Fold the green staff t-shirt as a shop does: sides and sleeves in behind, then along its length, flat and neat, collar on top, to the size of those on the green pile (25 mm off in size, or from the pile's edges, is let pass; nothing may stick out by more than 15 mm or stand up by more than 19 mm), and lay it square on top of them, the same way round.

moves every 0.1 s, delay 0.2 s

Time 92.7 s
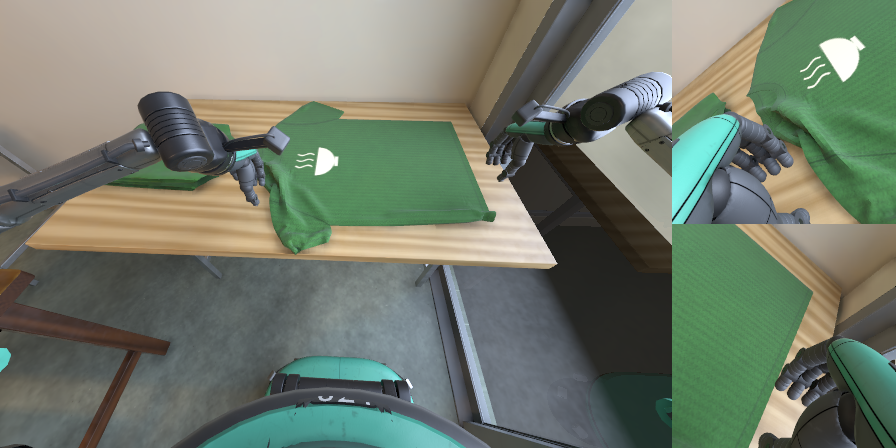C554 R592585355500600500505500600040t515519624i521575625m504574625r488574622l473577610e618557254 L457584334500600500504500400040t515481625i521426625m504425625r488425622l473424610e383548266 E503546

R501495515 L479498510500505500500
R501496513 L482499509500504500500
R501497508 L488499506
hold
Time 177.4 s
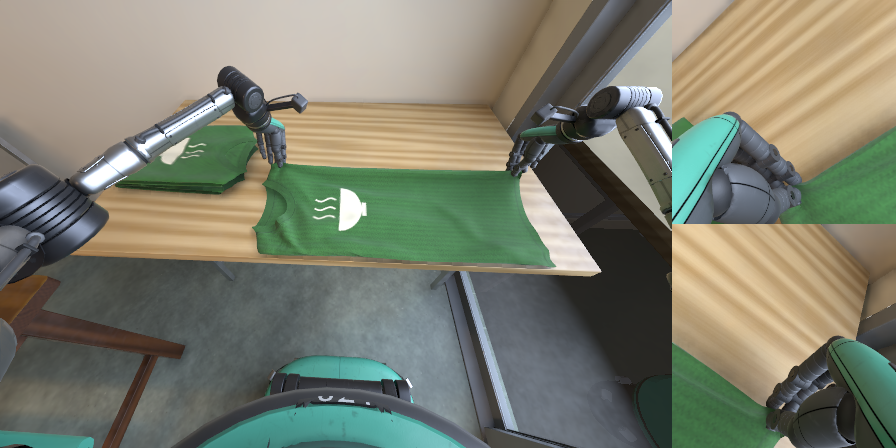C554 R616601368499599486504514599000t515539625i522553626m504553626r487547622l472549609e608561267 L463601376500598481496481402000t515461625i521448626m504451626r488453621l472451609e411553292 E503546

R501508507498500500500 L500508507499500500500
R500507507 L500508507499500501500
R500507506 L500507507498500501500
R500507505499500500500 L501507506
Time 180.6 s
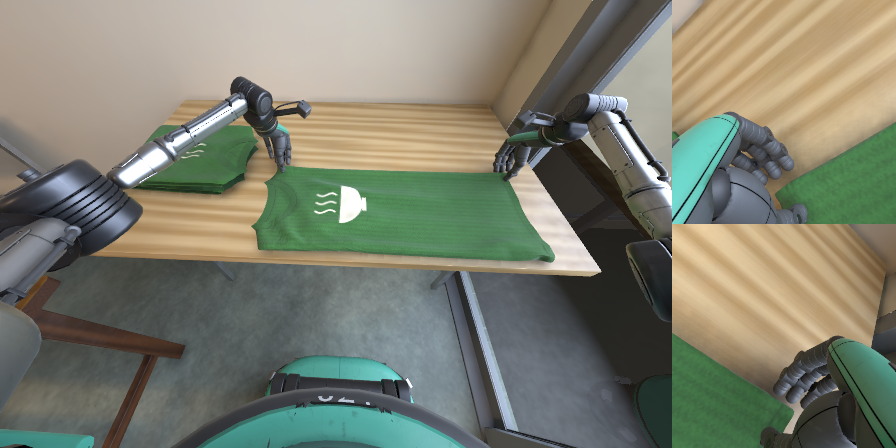C554 R617607373499598482504518598031t515524624i521570625m504570626r488571622l473572609e602559275 L463608382499597476496476403032t515476624i521430625m504430625r487430622l473428609e419554296 E503546

R500492501501500500500 L499492501501500500500
R500491501 L499491501
R500490500 L500489501501500500500
R500488500501500500500 L500488500502500500500e496493500
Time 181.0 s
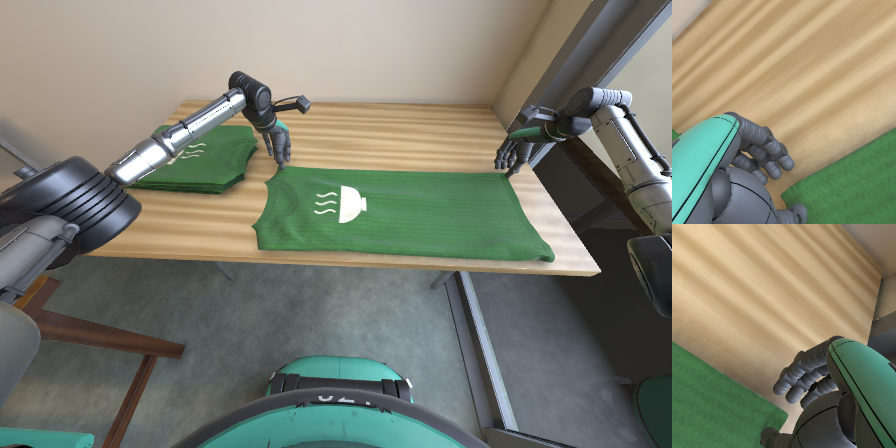C554 R617604374499599483504517598031t515524624i521570625m504570626r488571622l473572609e602558276 L463605383499597477495477403032t515476624i521430625m504430625r487430622l473428609e419553296 E503546

R500488499 L500488500
R499487499501501500500 L500487499502500500500
R498486497502501500500 L501486498503500499500
R497485495502501500500 L502485498504501499500
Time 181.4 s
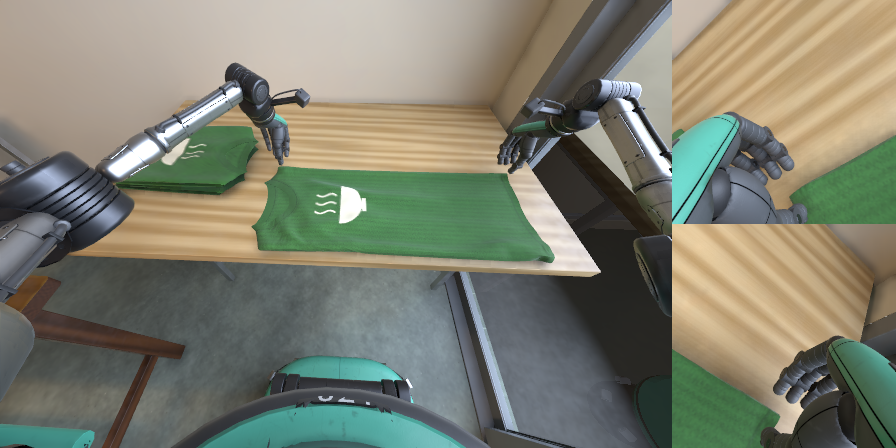C554 R617600374499599484504516599031t515524624i521570625m504570626r488571622l473572609e603558276 L463601383499598479496479402032t515476624i521430625m504430625r487430622l473428609e417551296 E503546

R495485491503501500500 L503484497504502500500
R493484489503502500500 L503484496504502500500
R492485487504502500500 L504483495505502500500
R492484485504502500500 L505484494505502499500
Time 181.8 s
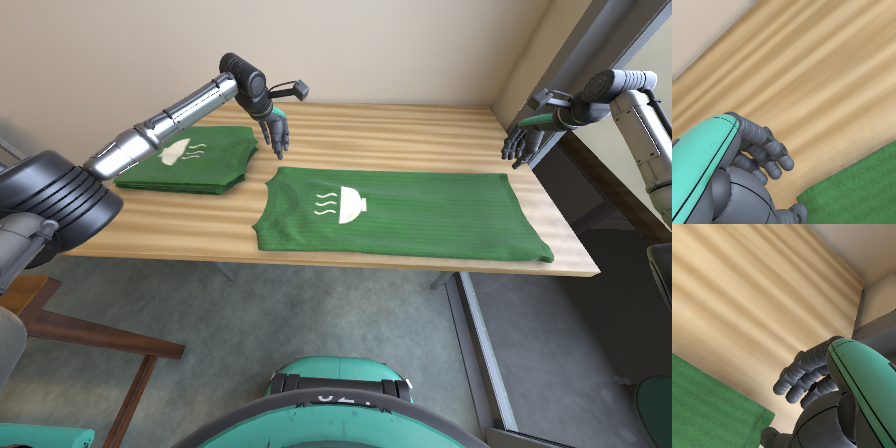C554 R615594372499599488506512599031t515524624i521570625m504570626r488571622l473572609e607559270 L464595382499599484494484401032t515476624i521430625m504430625r487430622l473428609e414550295 E503546

R491485484504502499500 L505484494506502499500
R490485484504503499500 L505485494506503500500
R490486484504503500500 L505486494505503500500
R491487485504502500500e512497482 L505487494504503499500
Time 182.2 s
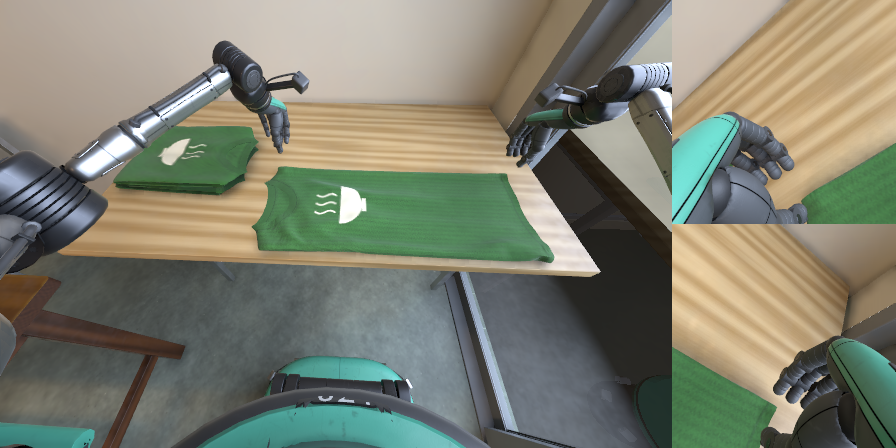C554 R611588366500600494509506599031t515524624i521570625m504570626r488571622l473572609e612561262 L466588380499600492491492401032t515476624i521430625m504430625r487430622l473428609e410549293 E503546

R492489487503502500500 L504488494504502499500
R493491489502502500500 L503490495504501500500
R496494493 L502494497502501500500
hold
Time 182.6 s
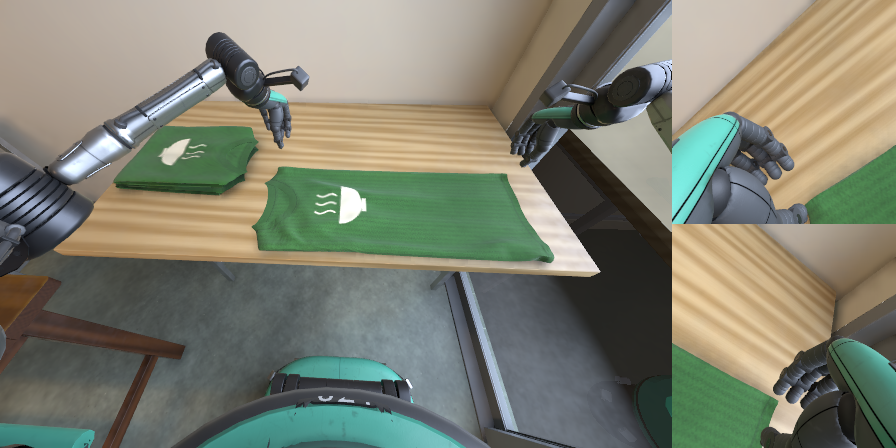C554 R608583360500600499513501599031t515524624i521570625m504570626r488571622l473572609e616560256 L467583378500600499487499401032t515476624i521430625m504430625r487430622l473428609e407549292 E503546

hold
hold
hold
hold
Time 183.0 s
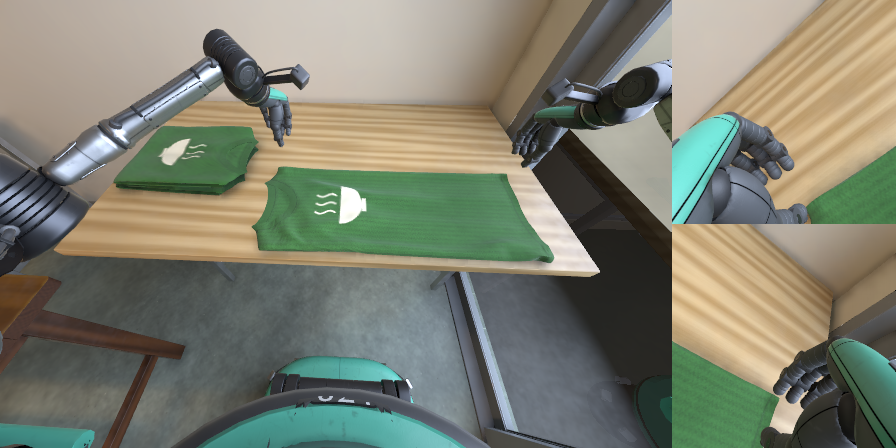C554 R607582359500600500513500599031t515524624i521570625m504570626r488571622l473572609e616560255 L468582378500600500487500401032t515476624i521430625m504430625r487430622l473428609e407549291 E503546

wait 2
L501500500 B500502497
B500507489
B500516476
B500525463
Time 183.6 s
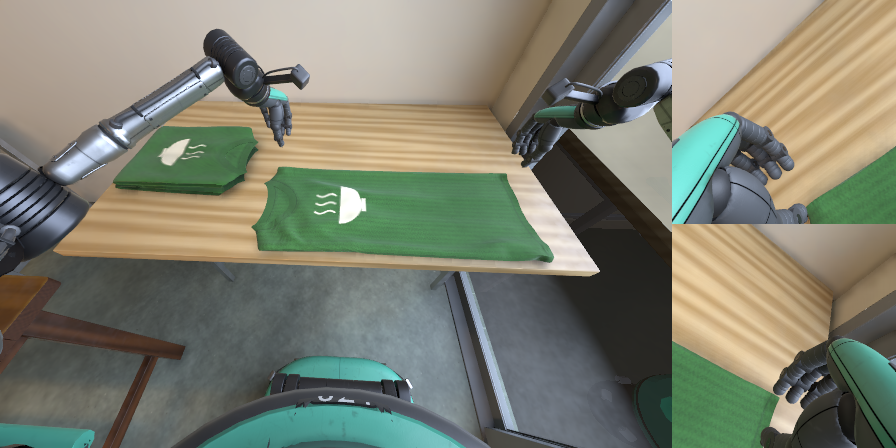C554 R607582359500600500513500599031t515524624i521570625m504570626r488571622l473572609e616560255 L468582378500600500487500401032t515476624i521430625m504430625r487430622l473428609e407549292 E503546

B501533452
B502539442
B502545433
B503550425
